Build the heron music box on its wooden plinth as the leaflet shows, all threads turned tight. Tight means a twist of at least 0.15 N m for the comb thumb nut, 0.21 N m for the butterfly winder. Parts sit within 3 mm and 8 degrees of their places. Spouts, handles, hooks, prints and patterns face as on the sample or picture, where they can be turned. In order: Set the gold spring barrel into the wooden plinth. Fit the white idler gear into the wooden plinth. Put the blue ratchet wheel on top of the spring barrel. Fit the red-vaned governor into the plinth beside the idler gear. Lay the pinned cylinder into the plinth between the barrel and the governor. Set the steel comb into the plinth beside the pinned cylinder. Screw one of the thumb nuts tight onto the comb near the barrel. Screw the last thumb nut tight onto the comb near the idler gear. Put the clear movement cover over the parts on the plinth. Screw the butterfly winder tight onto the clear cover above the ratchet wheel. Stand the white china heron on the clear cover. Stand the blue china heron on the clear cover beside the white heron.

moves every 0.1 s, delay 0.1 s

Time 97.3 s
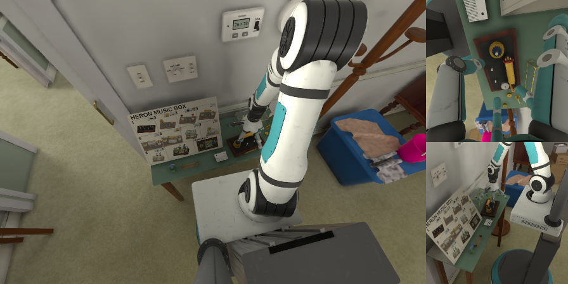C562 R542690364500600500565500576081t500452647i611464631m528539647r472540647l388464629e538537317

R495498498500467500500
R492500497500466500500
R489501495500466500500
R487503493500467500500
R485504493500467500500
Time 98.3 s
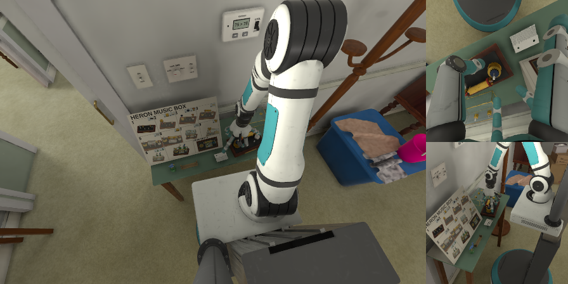C562 R528694359501600500447500585081t500452647i611464631m528539647r472540647l388464629e531538318

R477508490500466501500
R477510489500466500500
R477511489500467500500
R477513490500467500500
R477517490500467500500
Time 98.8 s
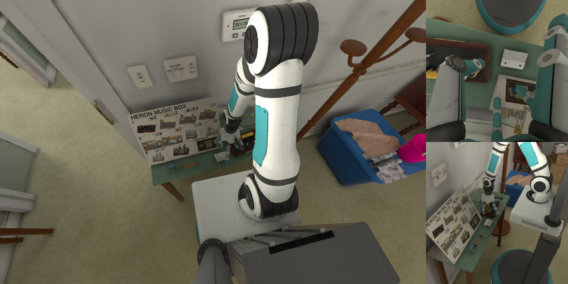C562 R516699354500600500409500542081t500452647i611464631m528539647r472540647l388464629e523540320

R480521491500470501500
R484524492500476501500
R490524494500484500500
R495520497500493500500
R499514499500498501500
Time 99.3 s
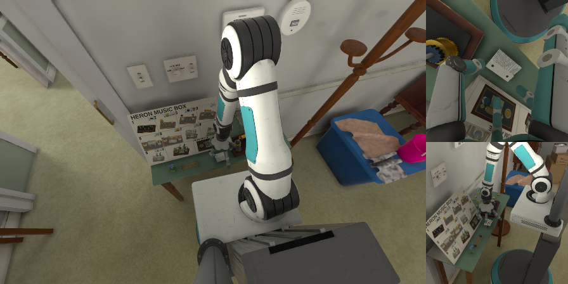C562 R506712350501600500400501493081t500452647i611464631m528539647r472540647l388464629e514549328

R501509499
R502504500
hold
hold
hold
R500505499
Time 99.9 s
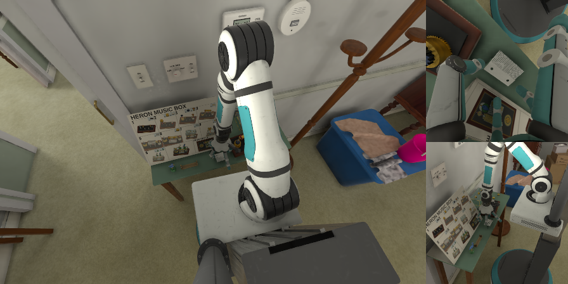C562 R506715350500600500400500492081t500452647i611464631m528539647r472540647l388464629e512552332

R499510500
R500512500
R501510499
R501506499
R501503499
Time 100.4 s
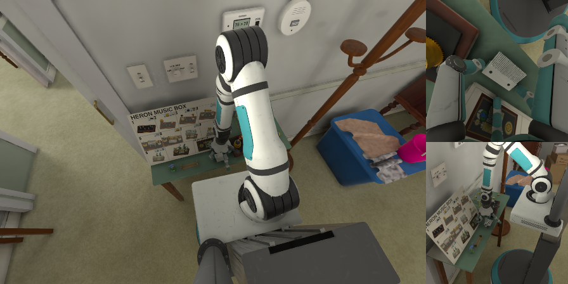C562 R505720350500600500400500492081t500452647i611464631m528539647r472540647l388464629e511557335

R501501500
R501500500
hold
Rt500502500m499498500r501498500
Rt500505500m497496500r503495500
Rt500505500m497496500
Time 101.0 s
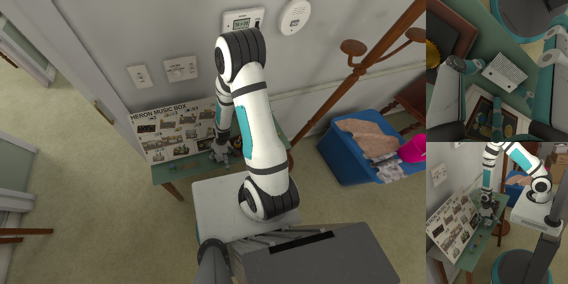C562 R505721350500600500400500492079t500452647i611464631m528539647r472539647l388464629e511558336

Rt500505500m497496500r503495500
Rt500502500m500499500r503495500
Rt500500499r503495500
Rr503495500
Rr503495500
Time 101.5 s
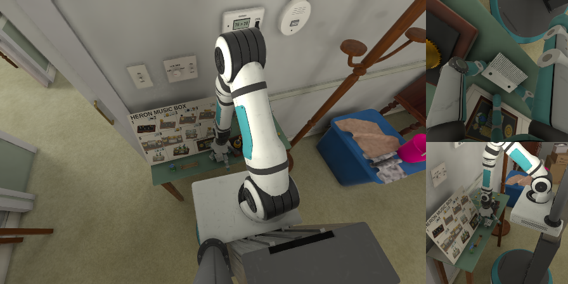C562 R505721350500600500400500492070t500456647i611464631m527537647r477531647l388464629e511558336

Rr504496500
Rt500499501r504496500
Rr504496500
Rr503495500
Rm500500499r503495500
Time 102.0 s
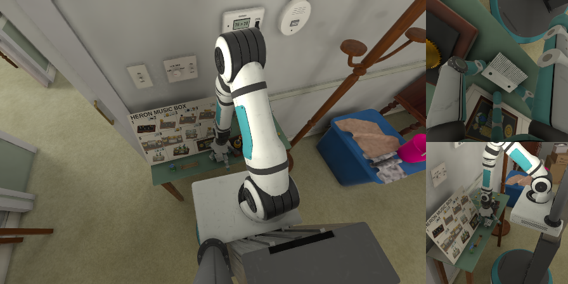C562 R505721350500600500400500492066t500454647i611464630m527537647r482525647l388464629e511558336

Rr503495500
Rr503495500
Ri501500499r504495499
Rr504495499
Rr504495500
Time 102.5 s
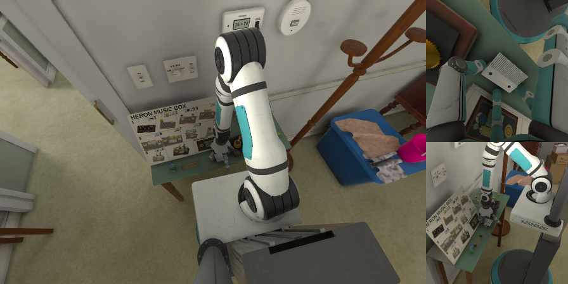C562 R505721350500600500400500492061t500454647i611464631m527538646r486519647l388464629e511558336

Ri502499498
Rr503496500
Rr503495500
Rr503495500
Rr503495500
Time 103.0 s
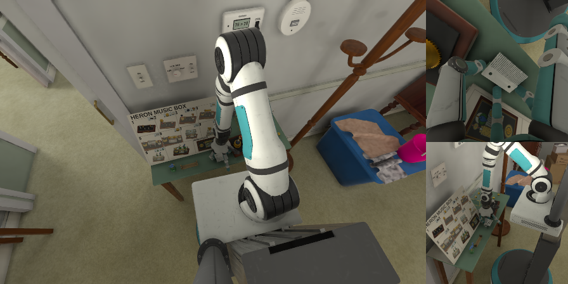C562 R505721350500600500400500492056t500454647i612464630m527538646r491512647l388464629e511558336

Rr504495499
Rr504495499
Rt500502499r503496500
Rt500510497i499500500m496494499r505494495l501500501
Rt500518494i497501503m492488497r508489490l503501503
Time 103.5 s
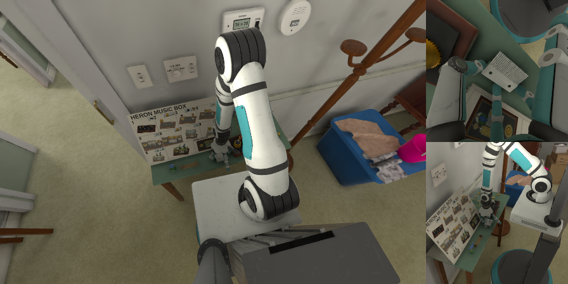C562 R505721350500600500400500492051t500455647i612463630m527537646r494507648l388464629e511558336

Rt500523492i494502505m488484495r511486487l505501504
Ri494502505r510489490l506502505
Ri494502505m487482494r510491492l506502505
Ri494502505l506502505
Rr510492492l506502504
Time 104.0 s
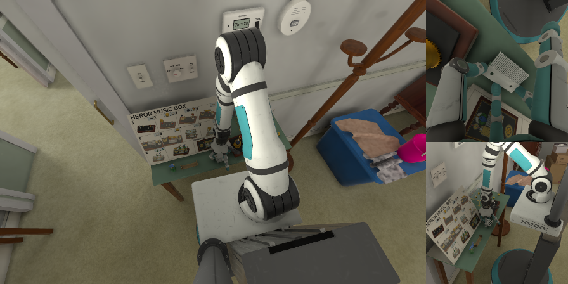C562 R505721350500600500400500492045t500459646i604466637m526537646r496503644l394466635e511558336

R501498499l506502504
R501492499l506502504
R502485500500502500500m487481493r510493492l506502504
R505478502500510500500l506502504
R510473505500518500500r510493493l506502504
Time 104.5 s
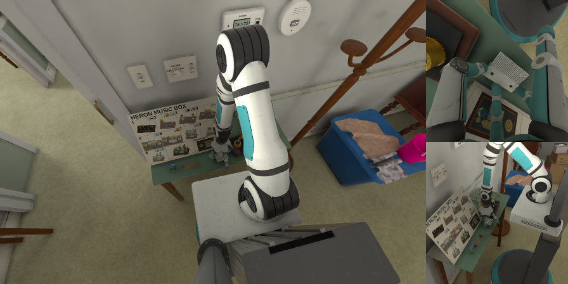C562 R506717350500600500400500495045t500460646i600467640m527537646r496503644l403469641e512555334

R513472507500525500500r510494493l506502503
R515475509500530500500l505502503
R516478509500533500500
R516479510500533500500
R516480510500532500500r511495494
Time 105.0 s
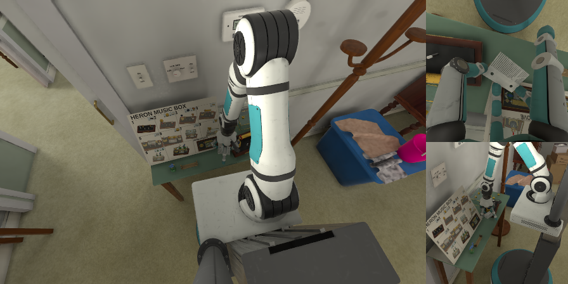C562 R513704355500600501411500546045t500460646i600467640m527537646r496504644l410471645e520545326

R516481510500532500500
R518483509500533500500
R520483510501533501500
R523484510501532501500
R526485511500532500500m485481492r511496494
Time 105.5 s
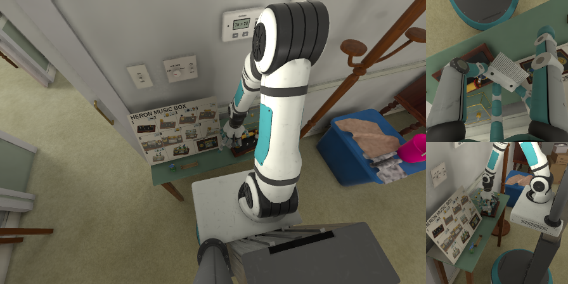C562 R522695361499600502454498589045t500460646i600467640m527537646r497504645l410471645e527539320

R530488512500533500500
R534490512500533501500
R536494510500532501500
R536497509501532501500
R530500504501532500500r512497494
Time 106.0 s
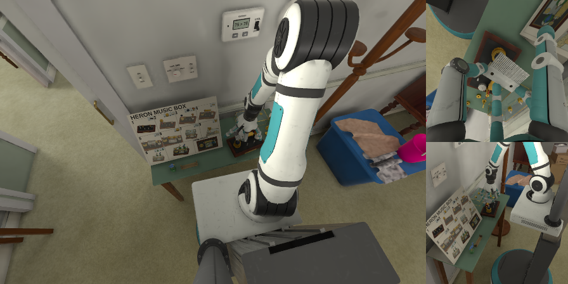C562 R539691367499600502514498599045t500460646i600467640m527537646r496504645l410471645e536538318

R524502499500532500500
R517504496500532501500
R512505494501533501500
R509506492501533501500m485480491r512498494
R507507490500532501500
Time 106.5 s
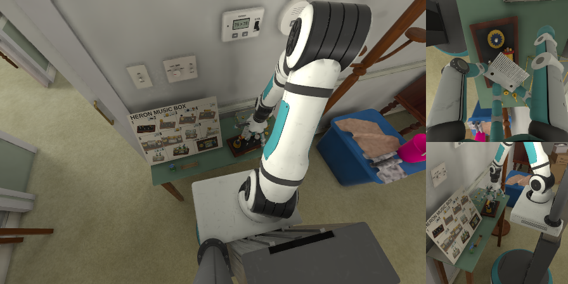C562 R549694366499600503569498572045t500460646i600467640m527538646r497504645l410471645e542539320

R506508489500532501500
R505508489500532501500
R504509491500529501500m484479491r512498495
R503510492500524501500
R502511494500515501500
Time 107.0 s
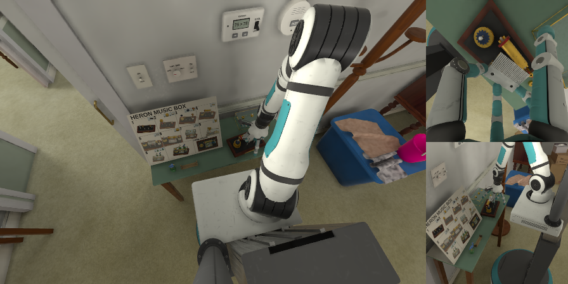C562 R552699362499600503597500523045t500461645i600467640m527538646r497505645l410471645e545541322

R501511496500507500500
R501508498t500517493m483479490
R500504499501500500500
hold
hold
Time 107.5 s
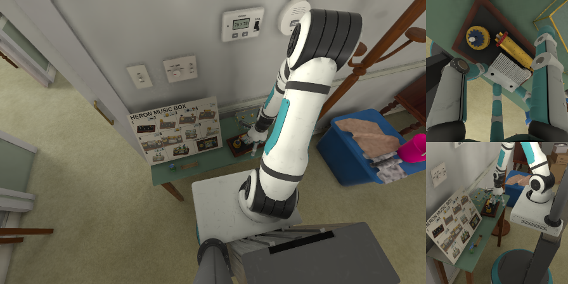C562 R552704360499600504599500513045t500461645i600467640m526538646r497505646l410471645e546545326

hold
R499500499499500499500
R498502500
R498503500499500499500
R500502499t500517494m483478490r512499495
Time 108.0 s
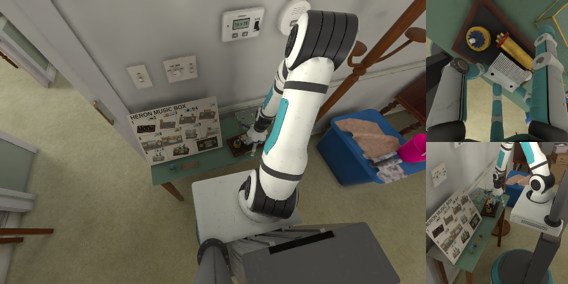C562 R552705361500600502599500513045t500461645i600467640m526538646r497505646l410471645e546546327

R500502499
R500503499
R500504499
R500504499
R500504500
